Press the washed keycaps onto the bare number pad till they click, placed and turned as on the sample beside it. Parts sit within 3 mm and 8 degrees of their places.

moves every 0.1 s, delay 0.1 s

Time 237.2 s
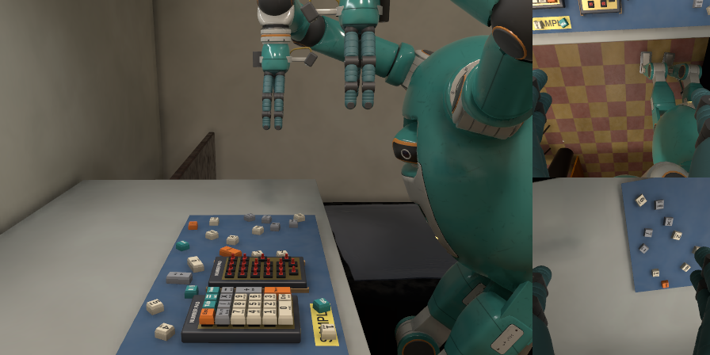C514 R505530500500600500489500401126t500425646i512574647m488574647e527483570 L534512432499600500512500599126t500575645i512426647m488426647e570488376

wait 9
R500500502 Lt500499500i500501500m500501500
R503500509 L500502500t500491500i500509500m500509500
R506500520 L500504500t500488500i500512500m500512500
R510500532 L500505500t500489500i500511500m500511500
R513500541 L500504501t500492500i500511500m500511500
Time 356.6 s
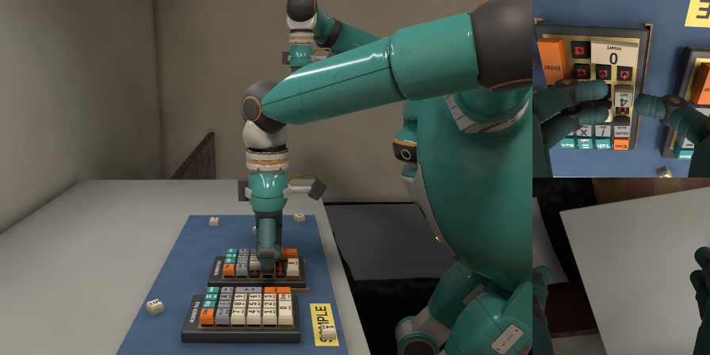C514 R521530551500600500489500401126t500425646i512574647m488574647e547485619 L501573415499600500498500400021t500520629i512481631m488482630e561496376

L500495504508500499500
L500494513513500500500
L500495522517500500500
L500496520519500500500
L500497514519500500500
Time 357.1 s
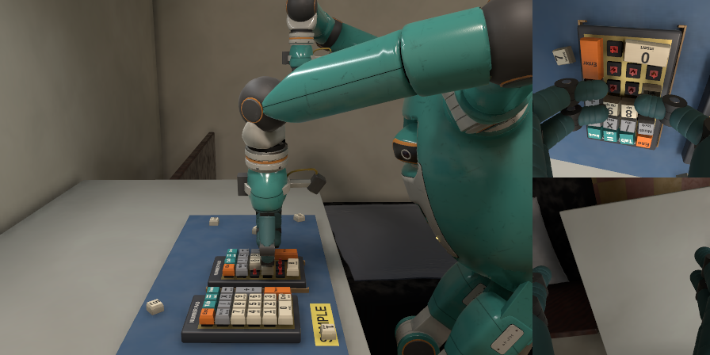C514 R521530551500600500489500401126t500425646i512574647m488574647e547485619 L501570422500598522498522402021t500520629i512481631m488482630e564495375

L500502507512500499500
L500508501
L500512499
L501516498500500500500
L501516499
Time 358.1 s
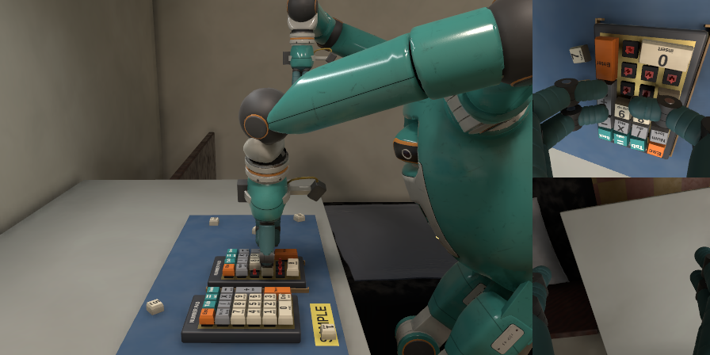C514 R522530551500600500489500401126t500425646i512574647m488574647e547485619 L500571424499595533498533405016t500515626i512481631m488482630e565495375

L499491500502500498500t500511507
L491489494497496498500t500509505
L482492488489491498500t500501500
L471496481480485497500t500496497
L460496475476481498500t500495497
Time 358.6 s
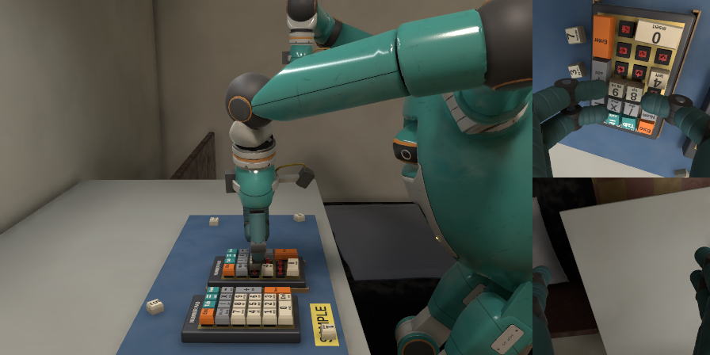C514 R521530551500600500489500401126t500425646i512574647m488574647e547485619 L495568420500598522508522403026t500525632i512481631m488482630e562496376

L454500471482478499500t500496498
L453504468490476499500
L455509467495477500500
L458514469498478501500
L467515476499483501500
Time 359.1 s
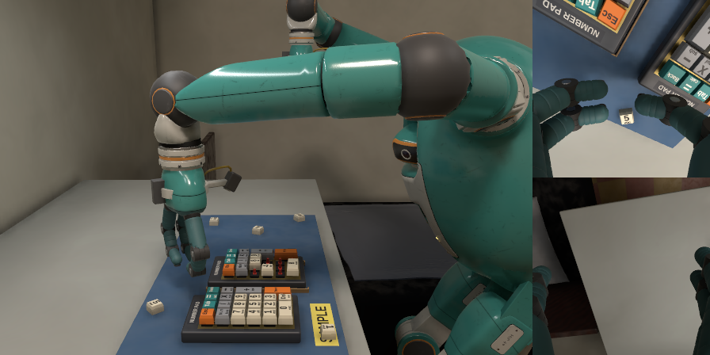C514 R521530551500600500489500401126t500425646i512574647m488574647e547485619 L471570403500600500548500412021t500520630i512481631m488482630e544504383

L477513482499488500500
L488507490
L496503497500498501500
hold
hold
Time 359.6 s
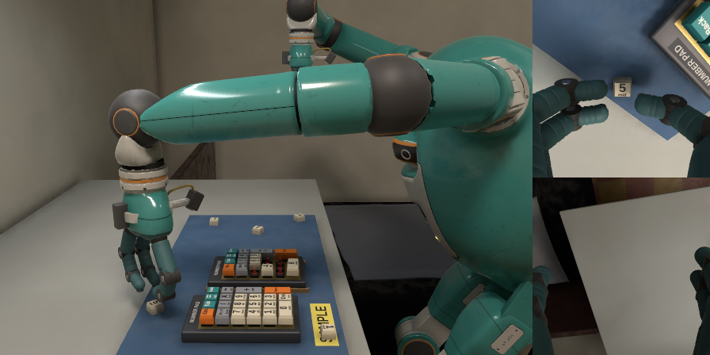C514 R521530551500600500489500401126t500425646i512574647m488574647e547485619 L462574397500600500561500421021t500520630i512481631m488482630e536510389

L500508500499498500500
L500514499500497500500
L500513499500498500500
L500507500t500496500i500505500m500504500
L501504500m500505500
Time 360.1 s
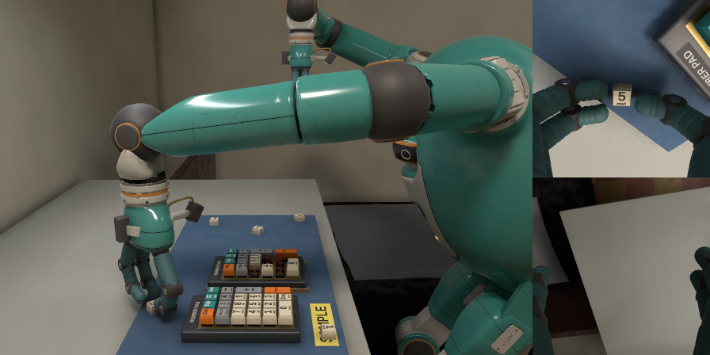C514 R521530551500600500489500401126t500425646i512574647m488574647e547485619 L462579397500600499564500423021t500520630i512481631m488482630e536511389

Lt500496500i500505500m500505500
L500500500t500496499i500505499m500505500
Li500505499m500505500
Lt500501500i500501500m500501500
Lt500499498i500502499m500502499
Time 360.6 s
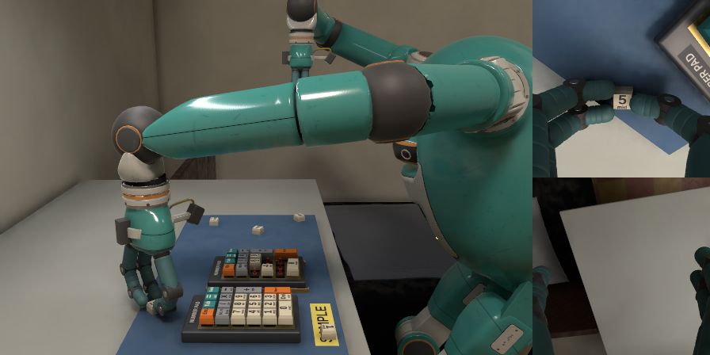C514 R521530551500600500489500401126t500425646i512574647m488574647e547485619 L462579397500600499564500423011t500516630i512487631m488487631e536511389

Lt500497497i500502498m500502498
L500499500
L500494500t500496498i500503498m500503498
L500488500500501500500t500496499e501491500
L503483502500510500500
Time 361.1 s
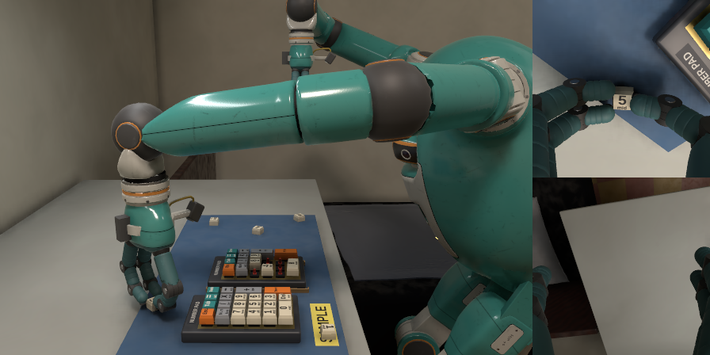C514 R521530551500600500489500401126t500425646i512574647m488574647e547485619 L462577397500600499563500423012t500516629i512487631m488487631e536511388

L507480504500521500500
L512480506500532499500
L514482509501542499500
L516488510501548499500
L517494510500551499500
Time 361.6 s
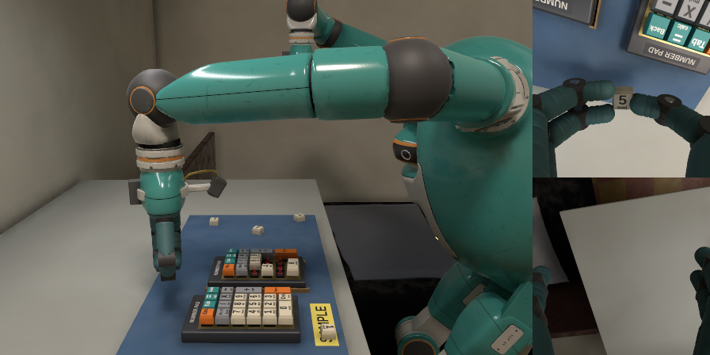C514 R521530551500600500489500401126t500425646i512574647m488574647e547485619 L468567400500600500512500401011t500516630i512487631m488487631e540505386

L518496510500552499500
L518497510501552499500
L518498510501552499500
L518500510501552499500
L517500510501553499500
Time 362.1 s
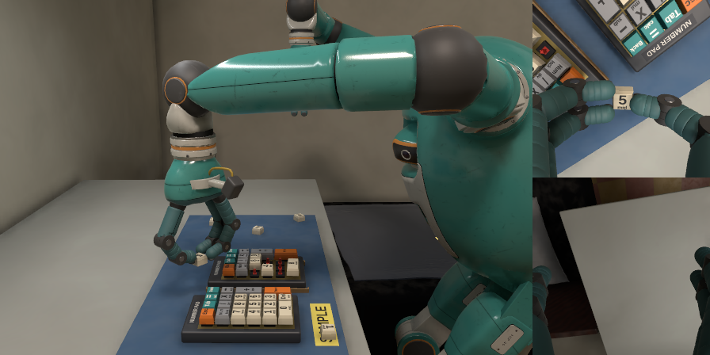C514 R521530551500600500489500401126t500425646i512574647m488574647e547485619 L478566406500600499424499435011t500516630i512487631m488487631e547503381

L517500510500552499500e511491496
L518500511500552499500e510492496
L518499511501552499500
L518501510501553499500
L518501510501553499500
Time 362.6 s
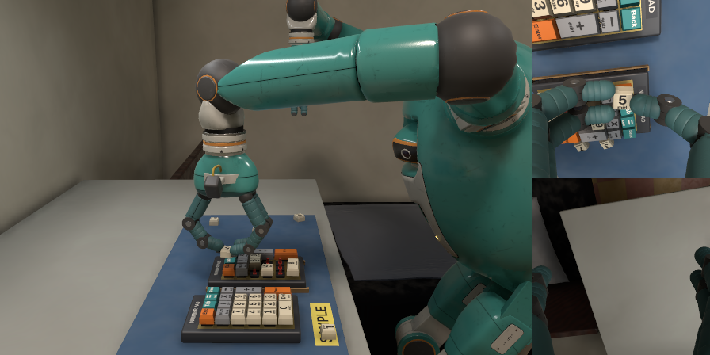C514 R521530551500600500489500401126t500425646i512574647m488574647e547484619 L487566412500600500404500528011t500516630i512487631m488487631e553499379

L518501510501552499500
L517503510500551500500
L516505510500550500500
L516506509501547499500
L513505507501537499500
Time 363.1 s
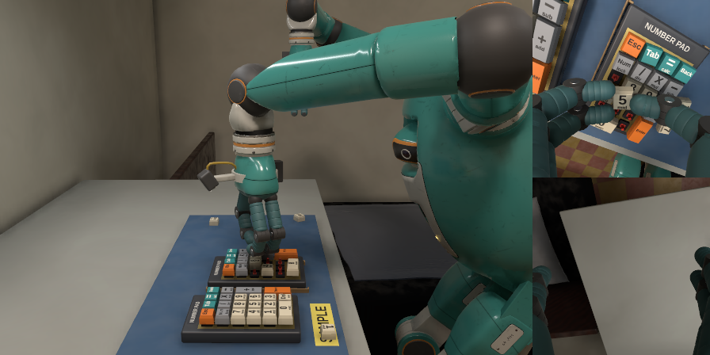C514 R521530551500600500489500401126t500425646i512574647m488574647e547485619 L497568417500600499469501595011t500516630i512487631m488487631e558498377

L509504505500527500500
L504502502500514500500
L501500501500504500500
hold
hold
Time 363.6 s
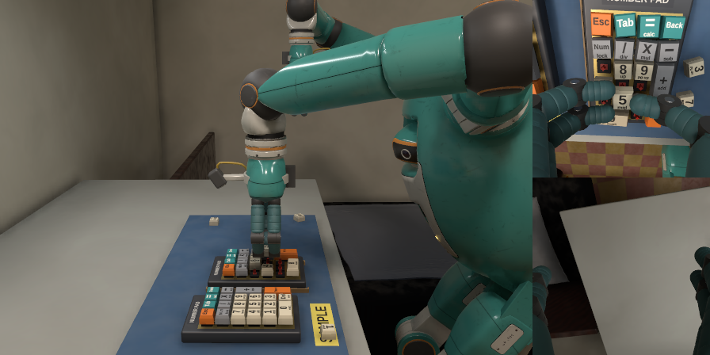C514 R521530551500600500489500401126t500425646i512574647m488574647e547484619 L500569419500600499502501600011t500516630i512487631m488487631e560497376

L500504499
L500507499t500497499i500503499m500504498
L500508500
L500507500t500498499
L500505500m500503498
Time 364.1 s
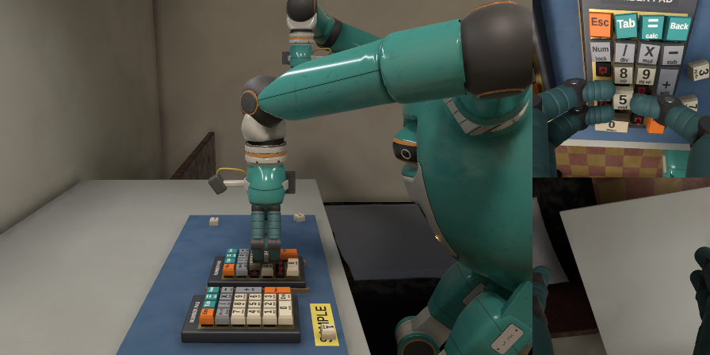C514 R521530551500600500489500401126t500425646i512574647m488574647e547484619 L500572419500600499502501600011t500516630i512487631m488487631e559498376

L500504500t500498499i500502499m500502499
Lt500499500i500501500m500501500
Lt500501500i500499500m500499500
Lt500502500i500497500m500497500
Lt500504500i500496500m500496500
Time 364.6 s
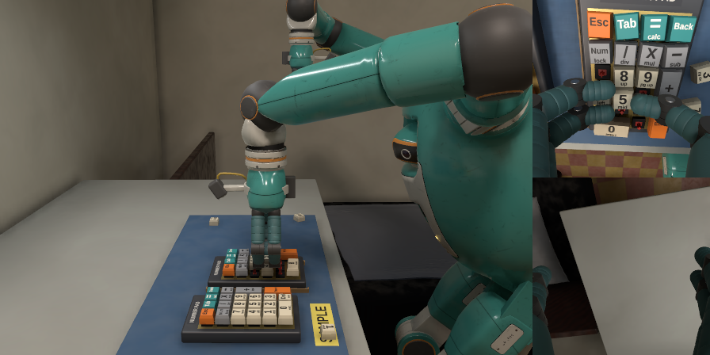C514 R521530551500600500489500401126t500425646i512574647m488574647e547484619 L500573419500600499502501600013t500517630i512487631m488487631e559498376

Lt500504500i500496500m500496500
Lt500502500i500497500m500496500
Li500497500
hold
hold
hold
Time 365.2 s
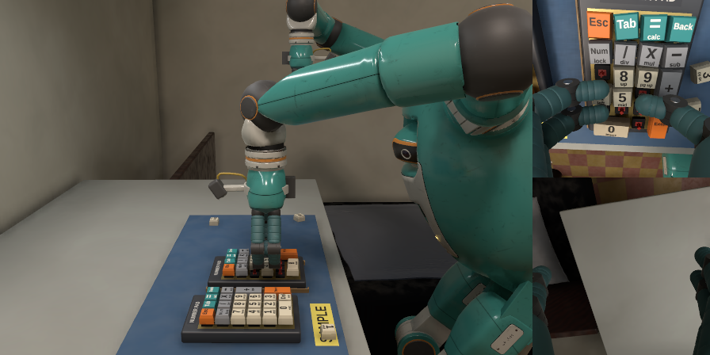C514 R521530551500600500489500401126t500425646i512574647m488574647e547484619 L500573419500600499502501600021t500520630i512482631m488482630e559498376

L500497499496501500500m500500501
L500493495492501500500
L500492486487500500500
L500494479483500500500
L499496480480500501500e489501505
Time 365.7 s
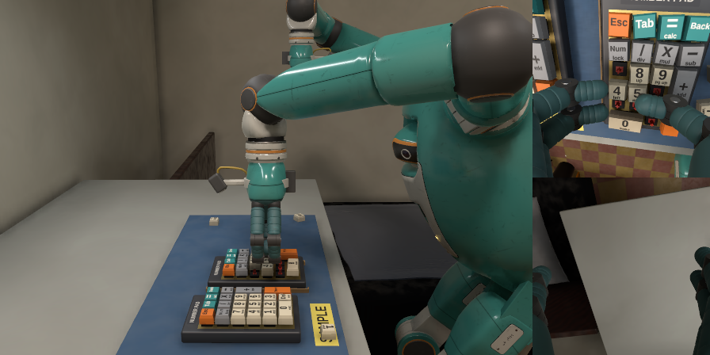C514 R521530551500600500489500401126t500425646i512574647m488574647e547484619 L500570414500599484503516599022t500520630i512481631m488482631e557499377

L499497486481500501500m500500499e486502506
L500501493488500500500e489506504
L500507498
L500513501
L500516501
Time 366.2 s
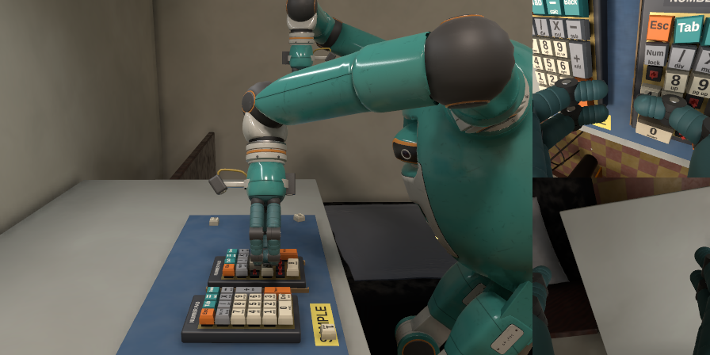C514 R521530551500600500489500401126t500425646i512574647m488574647e547485619 L500570409499593464502536593020t500519629i512481631m488482630e552501379

L501516500
hold
Lt500507505
Lt500509506
L500511496t500510506
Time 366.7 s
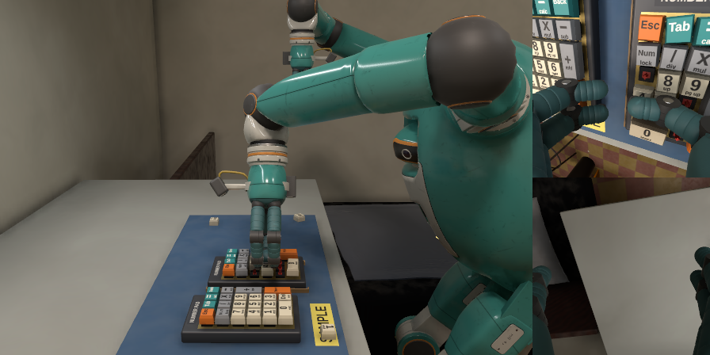C514 R522530551500600500489500401126t500425646i512574647m488574647e547485619 L500571410498594466502534594015t500514626i512481631m488482630e553501378

L500501497t500511506
L501491499498499499500t500511506
L503489511502498501500t500509505
L505492524506495502500t500501500
L508495539512492502500t500496498
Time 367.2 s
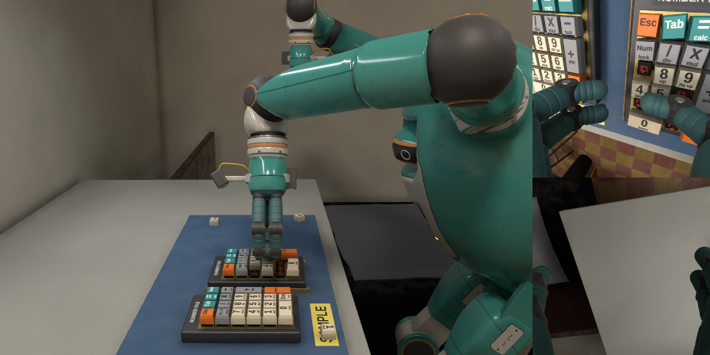C514 R521530551500600500489500401126t500425646i512574647m488574647e547485619 L501568413499595468500532595027t500525633i512481631m488482630e553500378

L510497549517490501500t500495497
L512498556519489501500t500496498
L513499559518488501500e489502506
L513502561512488500500e476507513
L513504561504488500500
